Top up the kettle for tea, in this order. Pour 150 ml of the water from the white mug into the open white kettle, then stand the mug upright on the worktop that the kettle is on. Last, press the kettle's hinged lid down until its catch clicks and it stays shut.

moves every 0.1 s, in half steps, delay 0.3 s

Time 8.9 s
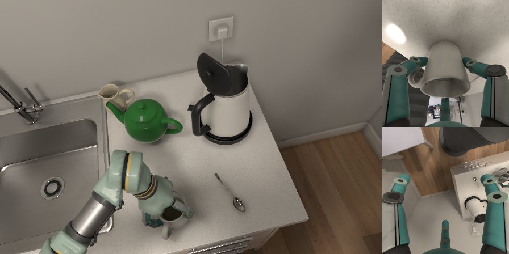C559 R583578278500600500416500555142t500418647i571541647m429541647e633547237 L472680302528596492488512599072t500544646i539477646m463479646e417640250

hold
hold
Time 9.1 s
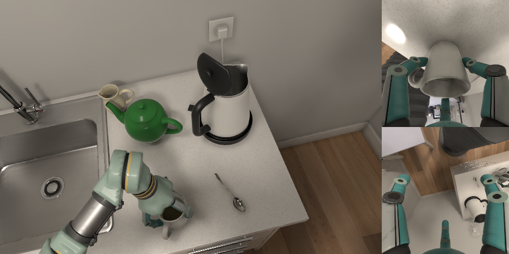C559 R583578278500600500416500555142t500418647i571541647m429541647e633547237 L472680302528596492488512599072t500544646i539477646m463479646e417640250

hold
L501496496i468520488m532517488
L501494496
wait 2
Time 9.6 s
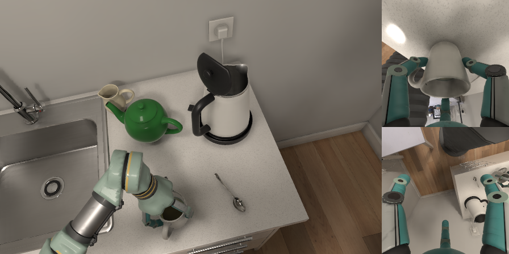C559 R583578278500600500416500555142t500418647i571541647m429541647e633547237 L472680302528596492488512599072t500544646i539477646m463479646e417640250

L503492497
L507486496
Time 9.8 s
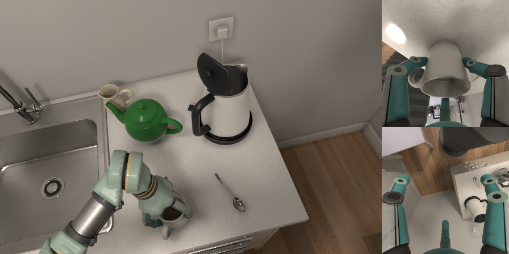C559 R583578278500600500416500554142t500418647i571541647m429541647e633547237 L472680302528596492488512599072t500544646i539477646m463479646e417640250

L515476500
L523466501
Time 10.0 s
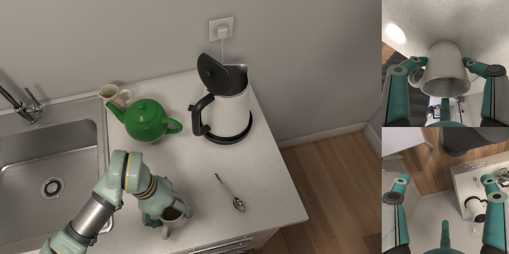C559 R583578278500600500416500555142t500418647i571541647m429541647e633547237 L472679302528596492488512599072t500544646i539478646m463479646e417640250

L538454507
L552442511
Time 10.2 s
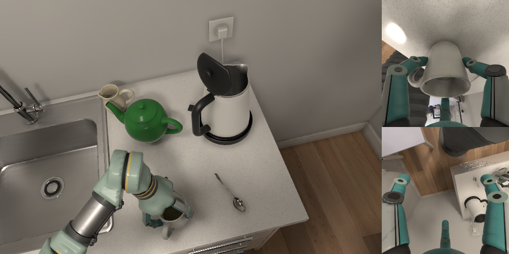C559 R583578278500600500416500555142t500418647i571541647m429541647e633547236 L473678302528596492488512599072t500544646i539478646m464479646e417640251

L568434516
L580430521
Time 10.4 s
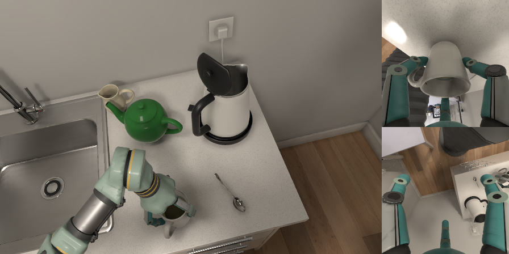C559 R583578278500600500416500555142t500418647i571541647m429541647e633547236 L475676303528596492488512599072t500544646i540478646m464479646e417640252

L592432526t500475493i466518488m531516488e542480613
L598432530e552474620
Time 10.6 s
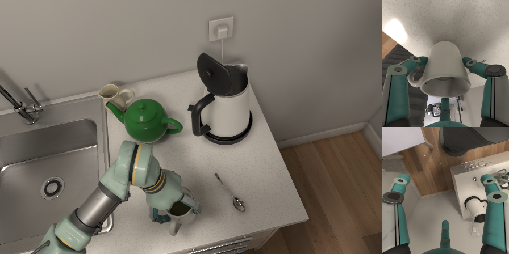C559 R583578278500600500416500555142t500418647i571541647m429541647e633547236 L479672304528596492488512599072t500544646i540478646m464479646e418638257

L596436531502502499500e549456615
L587442531502504499500e544438606
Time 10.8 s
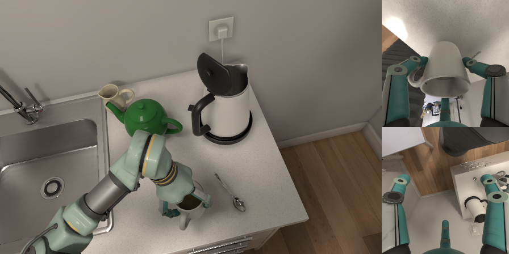C559 R583578278500600500416500555142t500418647i571541647m429541647e633547236 L486666306528596492488512599072t500544646i540478646m464479646e420636265

L580446529504508499500e544438593
L572450530504510501500
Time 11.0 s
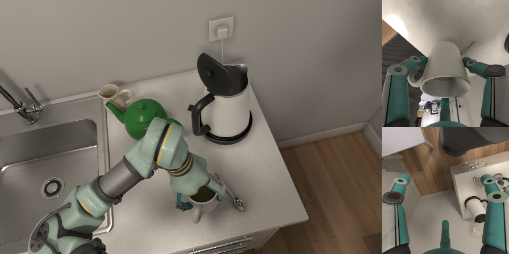C559 R583578278500600500416500555142t500418647i571541647m429541647e633547236 L497660310527596492488512599072t500544646i540478646m464478646e426632281

L570450530507514502500
L571450532508522504500
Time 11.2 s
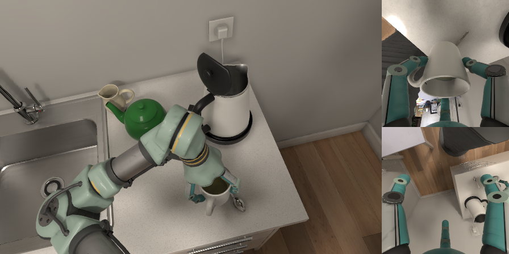C559 R583578278500600500416500555142t500418647i571541647m429541647e633547236 L504656312527596492490511599072t500544646i540478646m464478646e430627289

L575448537509530503500
L579442544513538507500
